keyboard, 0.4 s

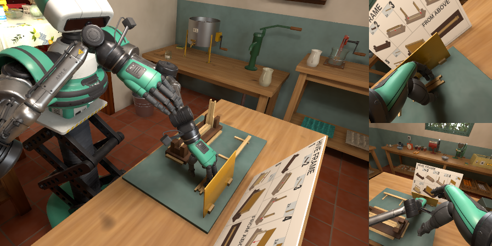R -43 296 575, 34 87 36, 82 -9 -57, 96, tips 15 -12 123, 21 106 124, 4 106 125, -13 107 122, -28 104 102. L 94 577 557, 0 100 0, -82 0 57, 40, tips 15 -19 124, 24 -74 126, 6 -74 125, -10 -40 66, -21 -39 60. Base. Camera 629, 4 54 84, 100 -7 0

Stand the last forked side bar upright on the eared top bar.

L> d5 f4 s3
